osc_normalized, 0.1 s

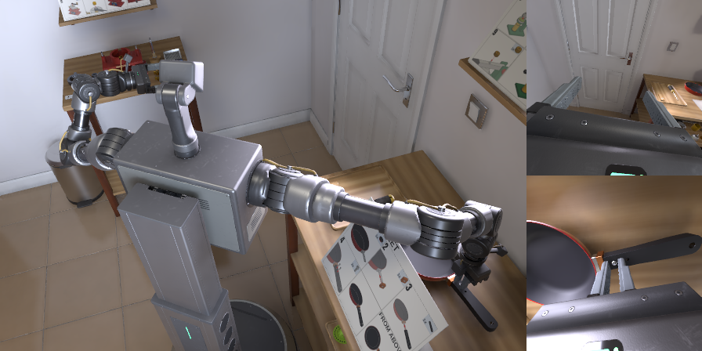R 187 -756 929, 0 0 -100, -71 -71 0, 15. L 495 348 1241, 67 -72 -15, -74 -67 -12, 110. Base. Camera -673 -568 2162, 63 31 -71, 37 -92 -7

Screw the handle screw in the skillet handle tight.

[-0.003, -0.001, -0.001, -0.002, 0.001, 0.327, 0.72, 0.000, 0.000, 0.000, 0.000, 0.000, 0.000, -1.00, 0.000, 0.000, 0.000]
